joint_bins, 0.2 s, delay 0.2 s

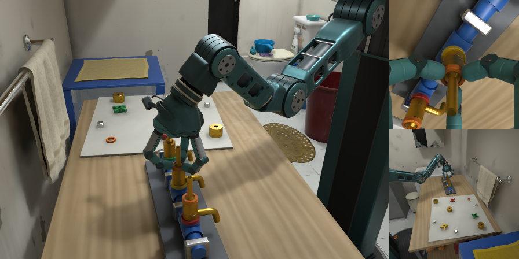R joints -9 57 72 -15 -90 -163, 673 67 98, 2 -1 -100, -97 24 -2, 22, tips 0 -20 136, 16 9 135, -17 10 135. Torso joints 552. Base. Camera 968 602 504, -47 -75 -46, -85 53 0

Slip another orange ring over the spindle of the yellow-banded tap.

128 128 128 128 128 128 44 128 127 128 130 129 128 126 129 128 128 128 128 128
